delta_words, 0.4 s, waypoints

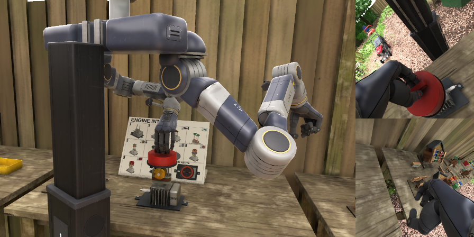R 410 223 892, 0 100 0, 87 0 49, 11, tips 17 29 107, 18 66 108, 6 44 74, -10 40 66, -21 39 59. L -52 316 1036, 0 100 -2, 25 2 97, 10, tips 16 -32 124, 22 -58 125, 4 -57 125, -13 -56 122, -28 -55 109. Base. Camera 533, 1 18 98, 100 -3 0

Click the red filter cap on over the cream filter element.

R right 0 ccw 1 open 1t499500500i500500500m500500500r500500500l500500500 L left 1 up 3 away 1 tipaway 0 close 10t500489497i499507498m501502499r501503499l500500500 B500500500
